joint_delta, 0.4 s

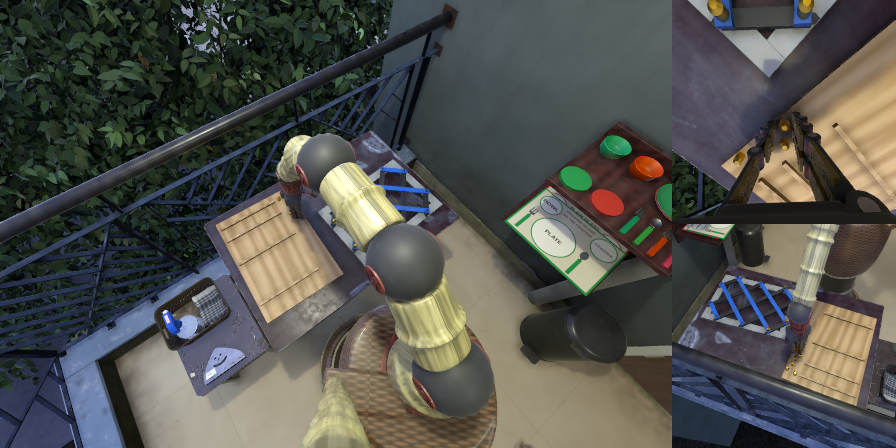R joints -38 53 31 64 0 32 -53, 560 409 653, 0 0 -100, -100 -1 0, 26. Torso joints 213. Base. Camera 40 204 1682, 42 4 -90, 10 -99 0

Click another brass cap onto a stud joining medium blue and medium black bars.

R499501500500500499501490 B500500500
